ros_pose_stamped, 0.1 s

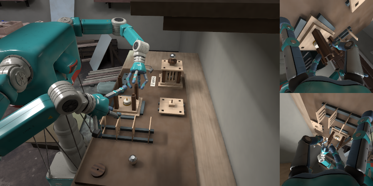R 407 -336 227, 46 54 -70, -76 65 0, 28, tips 0 -21 123, 94 0 110, 0 20 123, -94 0 110. L 470 -26 124, -10 -66 -74, 99 -15 0, 44, tips 0 29 123, 95 0 109, 0 -28 123, -93 0 111. Camera 519 -827 671, -3 81 -59, 100 3 -1
right_pose: {position: {x: 0.4068, y: -0.3358, z: 0.2273}, orientation: {x: -0.384, y: 0.840, z: 0.160, w: 0.349}}
right_gripper: {position: 0.0277}
right_thumb: {thumb_x: 0.0000, thumb_y: -0.0207, thumb_z: 0.1231}
right_index: {index_x: 0.0944, index_y: 0.0000, index_z: 0.1102}
right_middle: {middle_x: 0.0000, middle_y: 0.0204, middle_z: 0.1232}
right_ring: {ring_x: -0.0944, ring_y: 0.0000, ring_z: 0.1102}
left_pose: {position: {x: 0.4699, y: -0.0260, z: 0.1242}, orientation: {x: 0.707, y: 0.610, z: -0.273, w: 0.232}}
left_gripper: {position: 0.0435}
left_thumb: {thumb_x: 0.0000, thumb_y: 0.0287, thumb_z: 0.1228}
left_index: {index_x: 0.0954, index_y: 0.0000, index_z: 0.1094}
left_middle: {middle_x: 0.0000, middle_y: -0.0283, middle_z: 0.1229}
left_ring: {ring_x: -0.0934, ring_y: 0.0000, ring_z: 0.1107}

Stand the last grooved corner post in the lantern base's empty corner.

right_pose: {position: {x: 0.4067, y: -0.3358, z: 0.2274}, orientation: {x: -0.384, y: 0.839, z: 0.160, w: 0.349}}
right_gripper: {position: 0.0280}
right_thumb: {thumb_x: 0.0000, thumb_y: -0.0217, thumb_z: 0.1231}
right_index: {index_x: 0.0963, index_y: 0.0000, index_z: 0.1083}
right_middle: {middle_x: 0.0000, middle_y: 0.0207, middle_z: 0.1233}
right_ring: {ring_x: -0.0963, ring_y: 0.0000, ring_z: 0.1083}
left_pose: {position: {x: 0.4709, y: -0.0190, z: 0.1368}, orientation: {x: 0.707, y: 0.610, z: -0.273, w: 0.232}}
left_gripper: {position: 0.0441}
left_thumb: {thumb_x: 0.0000, thumb_y: 0.0296, thumb_z: 0.1227}
left_index: {index_x: 0.0961, index_y: 0.0000, index_z: 0.1093}
left_middle: {middle_x: 0.0000, middle_y: -0.0294, middle_z: 0.1229}
left_ring: {ring_x: -0.0958, ring_y: 0.0000, ring_z: 0.1086}
